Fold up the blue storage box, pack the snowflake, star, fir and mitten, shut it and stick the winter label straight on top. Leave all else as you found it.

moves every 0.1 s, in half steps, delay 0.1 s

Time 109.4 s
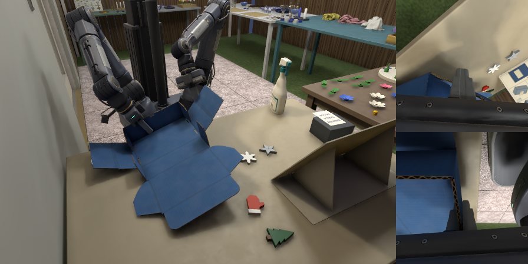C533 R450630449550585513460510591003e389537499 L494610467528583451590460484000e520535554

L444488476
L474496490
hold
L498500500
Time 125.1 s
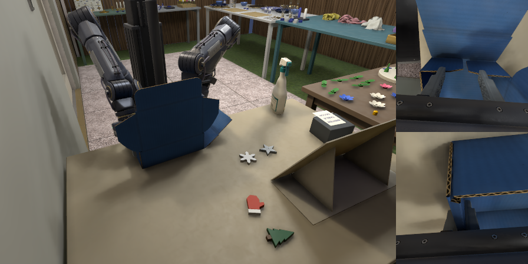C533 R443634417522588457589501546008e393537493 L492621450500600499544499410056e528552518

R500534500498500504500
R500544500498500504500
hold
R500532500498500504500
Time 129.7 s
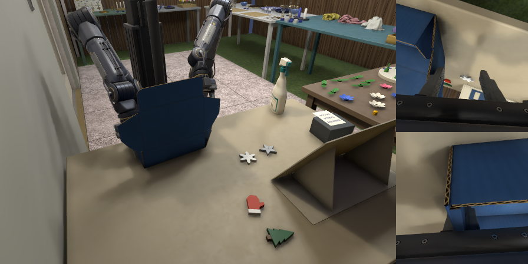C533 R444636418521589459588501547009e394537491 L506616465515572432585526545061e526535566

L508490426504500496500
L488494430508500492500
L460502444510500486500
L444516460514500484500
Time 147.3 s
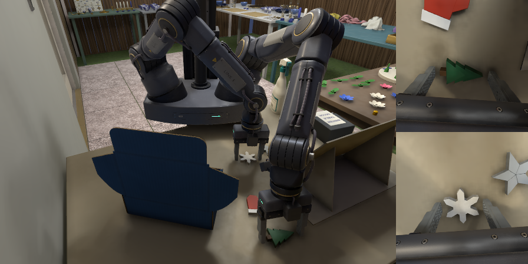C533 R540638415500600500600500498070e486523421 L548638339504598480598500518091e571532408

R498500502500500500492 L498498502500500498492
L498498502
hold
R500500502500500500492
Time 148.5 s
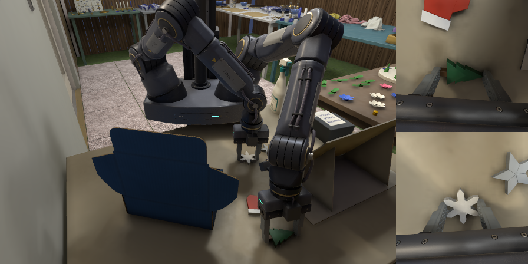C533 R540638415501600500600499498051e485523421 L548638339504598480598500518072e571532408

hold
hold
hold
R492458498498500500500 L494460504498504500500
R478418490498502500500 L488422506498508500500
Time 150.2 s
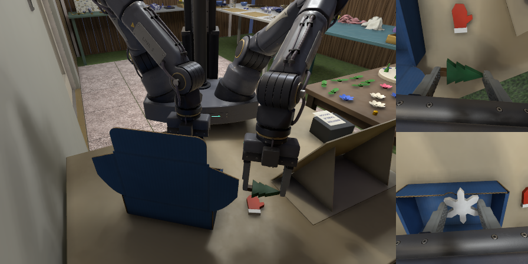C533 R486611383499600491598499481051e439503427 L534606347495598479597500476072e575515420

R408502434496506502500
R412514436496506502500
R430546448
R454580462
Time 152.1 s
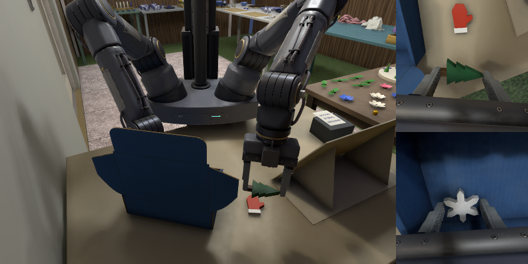C533 R464637366497599488597500477061e433521414 L534606347495598480597500476072e575515420

R500414514 L432508562
R500392516 L406508570
R494398518 L398508556e450492492
R470422530498500500500 L394510540e444504482
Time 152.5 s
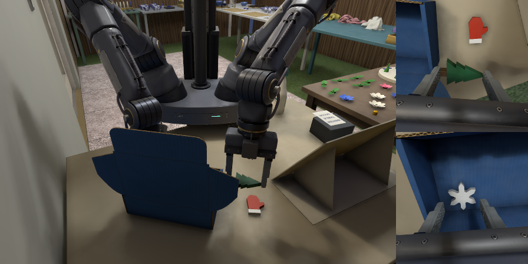C533 R464621368498599488597500477061e430509424 L521608358495598479597500476072e567511421

R438442542494500500500 L388512530e434510476
R412466546494500500500 L386516520e424518472
R404482542494500502500 L394524508500500500500
R400490540 L424554494
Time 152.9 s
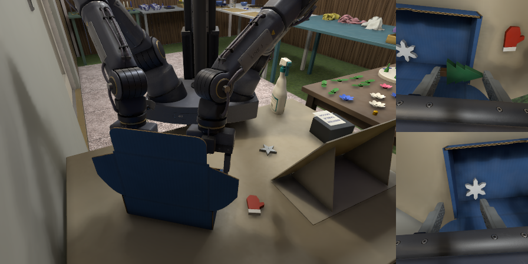C533 R451610376497599484597499477061e421500439 L498611364495598480597500476072e552514416

R400490536496500502500 L464584480
R398490536494502502500 L490602474
R404490534 L498600476
R438494524498500500500 L502578482
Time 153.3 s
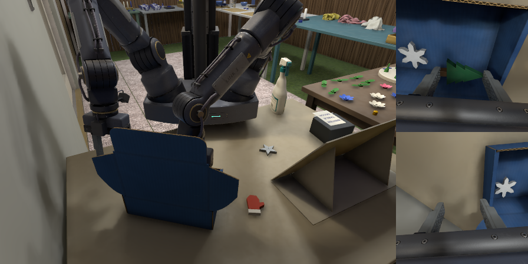C533 R431607384496598480597500477061e414496451 L491628360495598480597500476072e544526408

R476498510 L502552488500500500510
L502524494
Le504512494
L498500500
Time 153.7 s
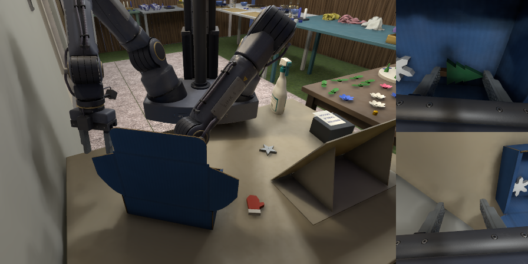C533 R426607386496598480597499477061e413496453 L491637358495598480597500476077e543531406

hold
hold
hold
L502454510
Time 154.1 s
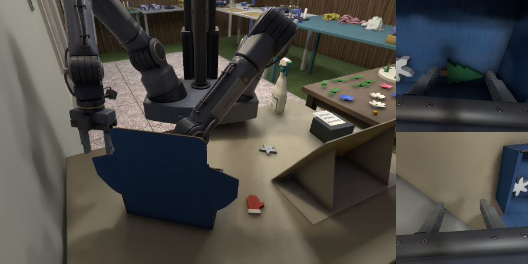C533 R426607386496598480597500477061e413496453 L491637358495598480597500476082e543531406

R506502500498500500504 L504408518500500500493
R546502494498498500500e508506480 L504386524
R588504486500494500500 L512394530502498500500
R610504484500492500500 L538422546508494498500
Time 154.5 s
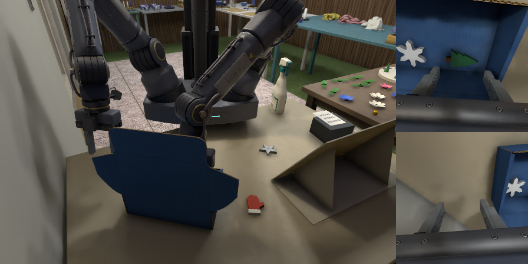C533 R435607384496598480598499479064e415496449 L493617362495598480597500477075e549518413

R616504482500492500500 L564452566514490498500
R614504482500492500500 L580484578516490498500e566464536
R616504480500492498500 L582500584516490498500e566470534
R610504482500494498500 L580512584516490498500
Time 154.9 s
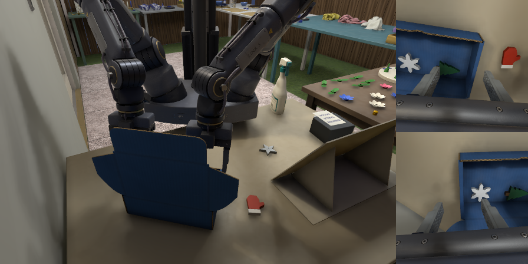C533 R459608380497598480599500484065e425499439 L508611376497599490599501484075e562508421

R610504480500494500500 L578518584514490498500
R612504480500492500500 L580522584514490498500
R614502478498492500500 L580524584514490498500
R614502478498492498500e564532456 L580524584514492498500
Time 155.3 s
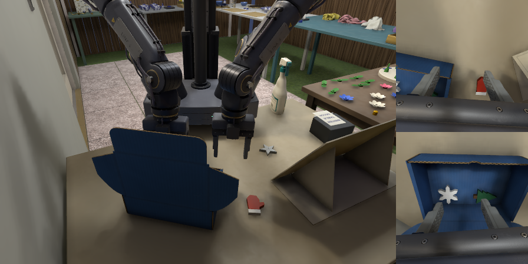C533 R482608375498598480599500489065e438502429 L525615393499600499600501491075e572503429

R614504478500492498500 L580522584514492498500
R610506476500494500500 L578522584514492498500
R612506476498494500500 L578520584514492498500
R610512478498492498500 L580520584512492498500
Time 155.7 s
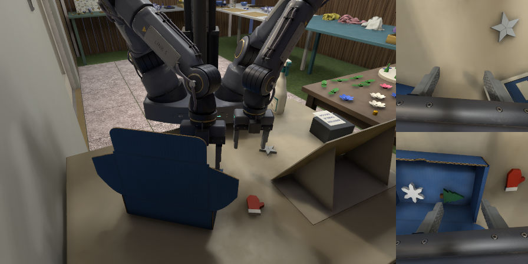C533 R506609369499598480600500494065e453510421 L542619410500600509600501496075e580501437

R610518478500492498500 L580520580512492498500
R606530480500494500500 L572530574512492498500e538504524
R598544484498494500500 L560538560510494500500
R580568490498494498500e568572478 L536528538
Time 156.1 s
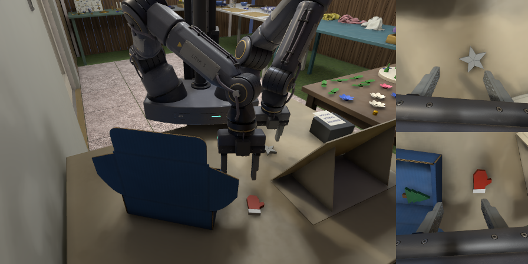C533 R528616364500598480600500499065e471522415 L558625425499599517600500502075e588501443

R558580496498494498500e554574478
R528556500e532548488 L498500502500500498500
R510520502 L498500500
hold
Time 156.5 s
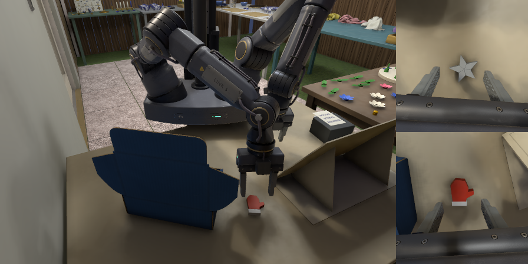C533 R537627364501598479600500501065e478531413 L559627427500598517600500502075e588501443

hold
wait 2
R498526500500510500500 L498528502
R498550500500520502500 L498554500
R498556500 L498556500
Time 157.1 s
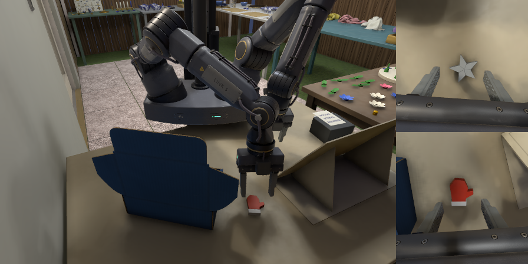C533 R537630364500598479600500497065e480534412 L559631427500598517600500502075e588505438

R498542502500506500500 L498540500
R498524502 L498520502
L498508502
hold
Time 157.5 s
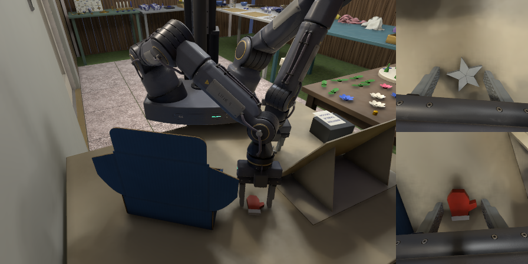C533 R537638363498598480600500492065e482538412 L559638426500598517600500502075e587508432

R498500502500500500492 L498500500500500500492
hold
hold
hold
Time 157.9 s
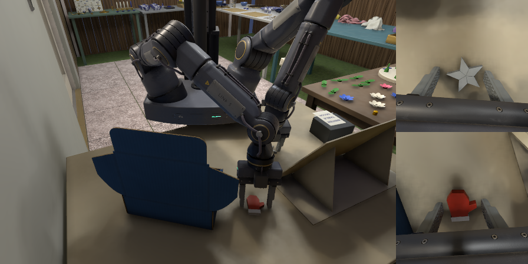C533 R537638363498598480600500492064e482538412 L559638426500598517600500502074e587509432

R498500502500500500492 L498500502500500500492
hold
R500500500500500500492 L500500502500500500492
hold
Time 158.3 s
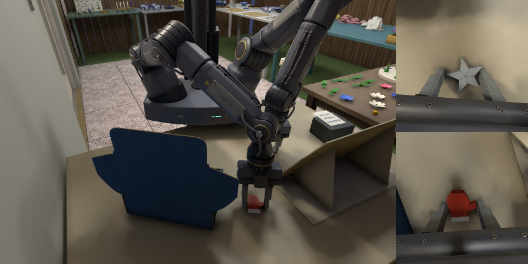C533 R537638363498598480600500492047e482538412 L559638426500598518600500502054e587509432

R498498502500500498492 L498500502500500500492
hold
R498500502500500500492 L498500502500500500492
hold
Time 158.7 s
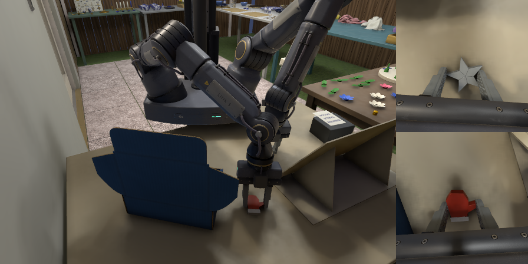C533 R537638363499598480600500492046e482538412 L559638426499598518600500502053e587509432

hold
hold
R494454500 L502454494496502500500
R486408500 L506410484492504500500
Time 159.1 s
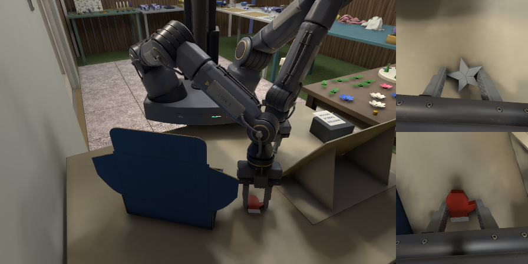C533 R537638364498598480600500492046e481536412 L559637426499598518600500502053e587506435

R468388500498504498500 L518398460484508500500
R444404502500506500500e442434512 L528412434480514502500
R422424506500508500500 L536422420478516502500
R406438512500508500500 L538424416476516502500
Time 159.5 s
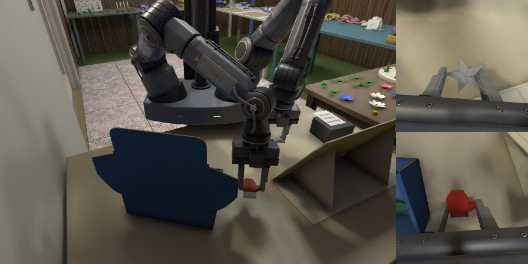C533 R528616363498598479599500489046e470521416 L564618416499600506600501495053e589496454

R394458518500508502500 L538424414474516502500
R390476522502508502500 L538422416474518502500
R384492522502508500500 L538420416474518500500
R384502518500508500500e422470518 L534426422476516500500
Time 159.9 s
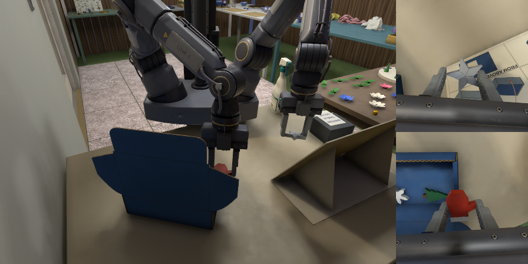C533 R507609367497598480599500483046e454509421 L572601398497599489598501482053e588492464

R384512516500508500500 L522454452484510500500
R394524514500508500500 L508482484
R420552510 L498498500
R450580506500504500500
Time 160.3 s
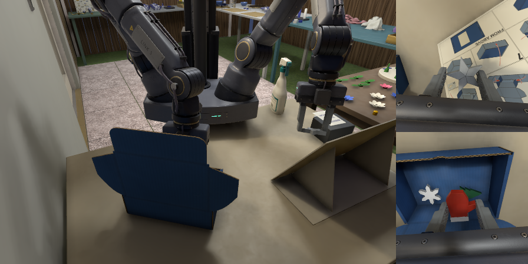C533 R484612371496598480598500478046e441506424 L575593389495598480597500477053e588491465

R476600504
R490600504
R498580502
R500554502500500500510
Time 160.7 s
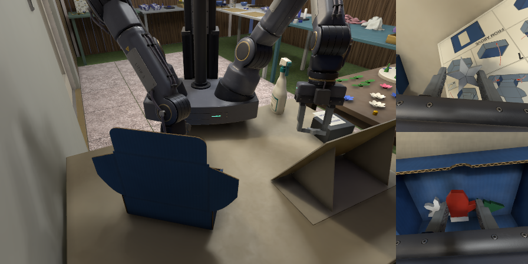C533 R480632371495598480597500477046e446515416 L575593389496598480597500477053e588491465

R500526502
hold
hold
hold
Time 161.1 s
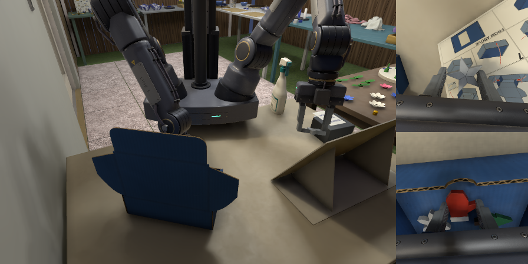C533 R480637371495598480597500477056e448517415 L575593389496598480597500477053e588491465

hold
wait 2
R498454500e478480516 L456512490
R498408500e460456536 L414522480502500500500
R494382502500496500500 L390526474
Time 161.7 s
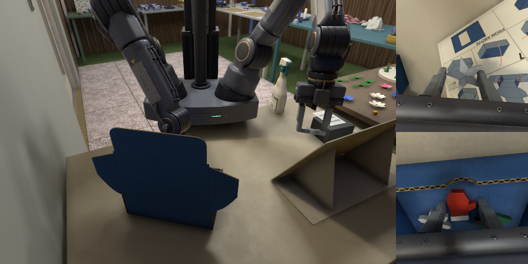C533 R480631371495598480597500476056e444512419 L570595388495598480597500477053e588493460

R486392504500490502500 L394526476502500500500
R462410508502478504500 L390528474504500500500e482526418
R436442516504468504500 L396526474e474528418
R422468520504462506500 L392526474502500500500e464528418
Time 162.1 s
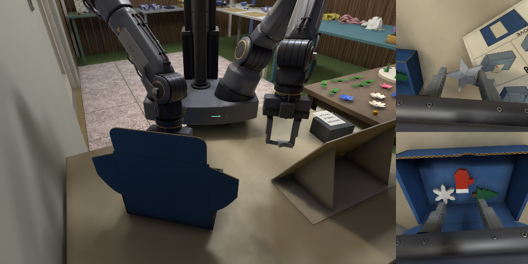C533 R475611372496598480599502487056e433503429 L548601383496598483597500477053e583498444

R424484522504460506500 L392524474502500500500
R430496520504460506500 L394524474502500500500
R434500520504462506500 L394522474502500500500
R436504520504460506500 L390520472502500500500
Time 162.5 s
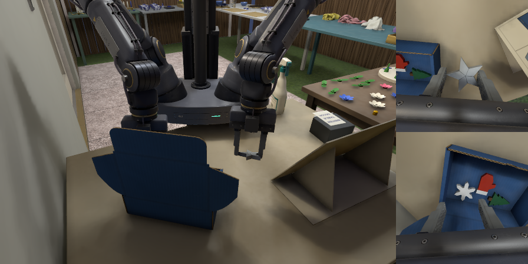C533 R460607376497598482599506516056e422501437 L526606377496599485597500477053e572503429

R438504520504460506500 L390520472502500500500
R444502518504462508500 L396520472502500498500
R446500516504460508500 L398524472502502498500e428548446
R448500516504460506500 L424548478502500500500
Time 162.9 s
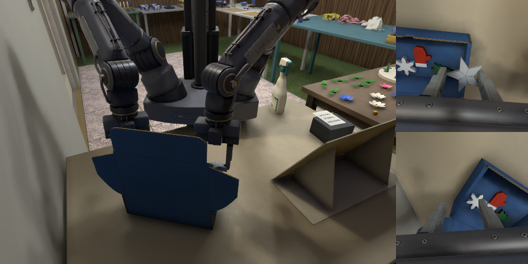C533 R448608380497599484590510543056e415501442 L503610371498599487597499477053e556512418

R450498516504462506500 L458576488
R452494516504462506500 L488596494
R456492514504462506500 L502598500
R472494508502476504500 L508578502
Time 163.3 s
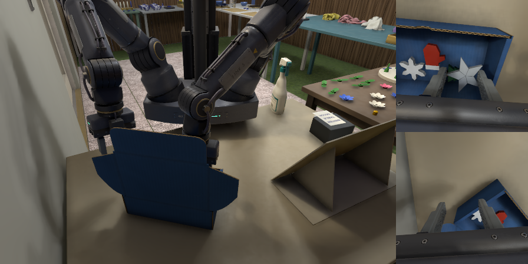C533 R437607384497599486574511567056e410500447 L496626369497599488597500477053e548522410

L506550502500500500510
L504526502500500500507
hold
hold
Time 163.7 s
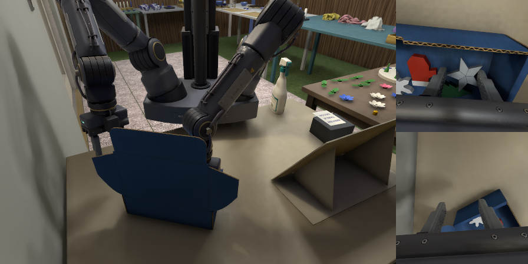C533 R435606384497599487569512572056e409500448 L497636369497599488597500477053e547525408

hold
hold
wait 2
R490472484504484500474 L498452500
R484442466508468500500e484512500 L500406500500502500471e528456526
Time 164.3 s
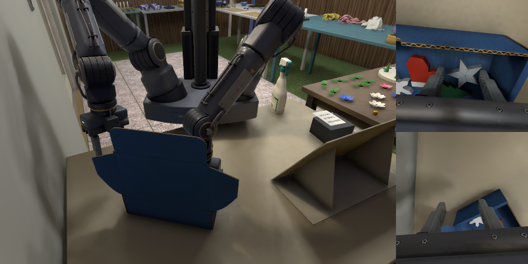C533 R435606384497599487568512572056e409500448 L497635369497599488597500477060e548523409

R482426458510462500500 L504388500498506502500e540450532
R484424458512462500500 L516400498498512502500
R492422454512464500500 L530418490496522506500
R502430446510462500500 L542436484494532510500
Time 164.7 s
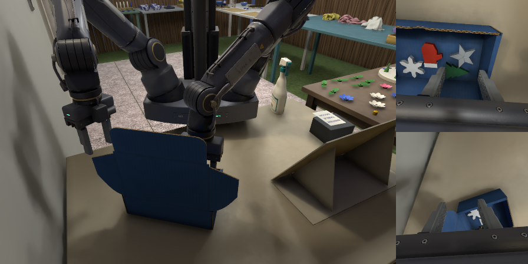C533 R432590375499600494546505588039e407503446 L499613368495599487596501471041e558514416

R522462438508464500500 L550448480494536512500
R534500438508470500500 L546454480494538512500
R526514458506480500500 L542458478492538510500
L536464482492538510500
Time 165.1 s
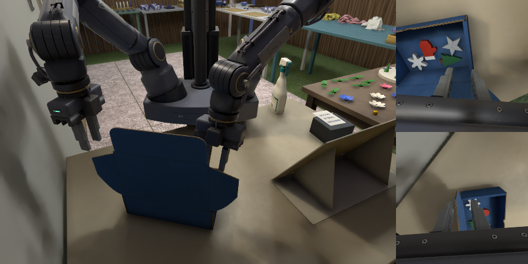C533 R437584362501600501524499597030e410510433 L509602364482597485584507447031e573512421

L532464482492538512500
L532464480494538512500
L528468478494538512500
L526472480492538512500
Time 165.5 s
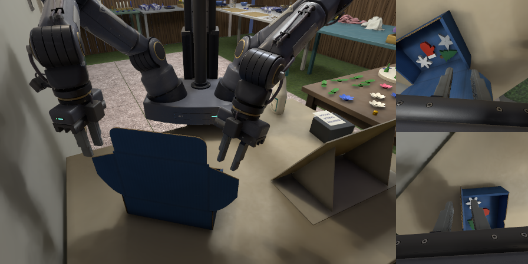C533 R437584361500600501523499597030e410510433 L516595359471595487566510426031e584516423

L524474478492538512500
L522472478492538510500e530542488
L518474476492538510500e524544484
L516478474492538512500
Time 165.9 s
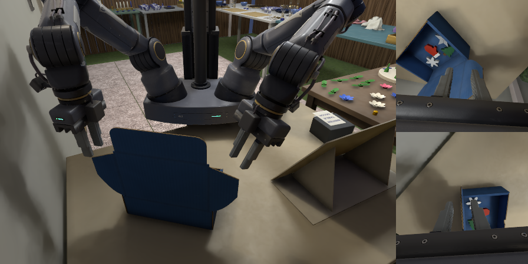C533 R437584361500600501523499597030e410510433 L521589354460591492542511410031e590523421

L512480472492538512500
L510482472494538512500
L504486470492538512500
L498494470492538510500
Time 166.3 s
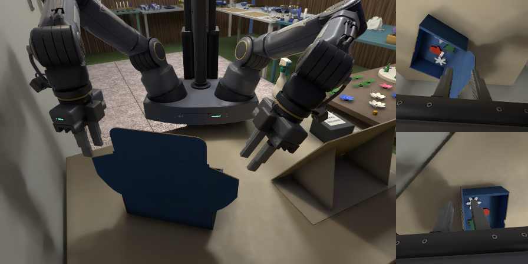C533 R437584361500600501523499597030e410510433 L524585348450587500515509402031e590532416

L494502470492538510500
L490510474492536512500
L488524482492534512500
L486532492494530510500
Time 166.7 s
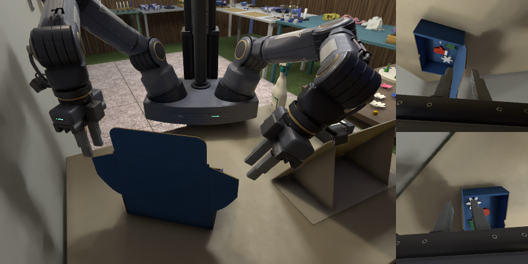C533 R437584361500600501523499597030e410510433 L523586342444582510488504401031e583541409

L490524498496520504500
L496510502
hold
hold
